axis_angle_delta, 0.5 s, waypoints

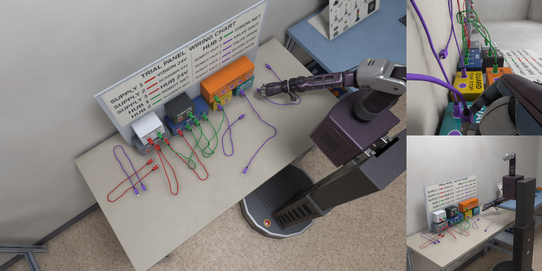R 468 -56 74, 74 23 -63, -2 95 32, 3, tips 13 28 104, 14 50 105, 6 38 52, -8 36 47, -18 35 42. Base. Camera 7 613 1322, 32 -21 -92, -58 -82 -1

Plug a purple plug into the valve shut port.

position: 0.8 1.2 -2.8; rotation: 0.90 -0.09 -0.42 1.5; gripper: 0.0; thumb: 0.2 1.0 -0.3; index: 0.1 -1.0 -0.3; middle: 0.0 0.0 0.0; ring: 0.0 0.0 0.0; little: 0.0 0.0 0.0
base: 0.0 0.0 0.0
